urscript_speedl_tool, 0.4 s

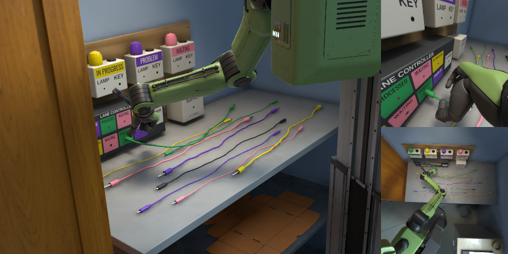R -207 551 1407, -43 87 24, 48 0 88, 16, tips 17 25 107, 17 69 108, 6 43 74, -10 41 65. Base. Camera 1455, -2 36 93, 100 6 0

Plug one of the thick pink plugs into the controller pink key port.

speedl(in_tool([-0.002, -0.039, -0.035, 0.49, 0.16, -0.84]), a=5)
rq_move(211)
set_thumb([0.000, 0.000, 0.000])
set_index([0.000, 0.000, 0.000])
set_middle([0.000, 0.000, 0.000])
set_ring([0.000, 0.000, 0.000])
set_base([0.000, 0.000, 0.000])
